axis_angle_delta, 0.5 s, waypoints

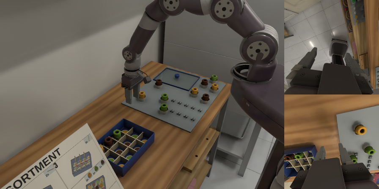R 358 -524 99, 1 0 -100, -85 -53 -1, 46. L 426 231 267, 0 0 -100, 0 -100 0, 94. Base. Camera 682 311 727, -34 -75 -56, -91 40 0

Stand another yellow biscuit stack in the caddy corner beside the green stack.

right position: -11.5 -12.1 -1.7; rotation: -0.02 0.03 -1.00 16.1
left position: 0.0 0.0 0.0
base: 0.0 0.0 0.0
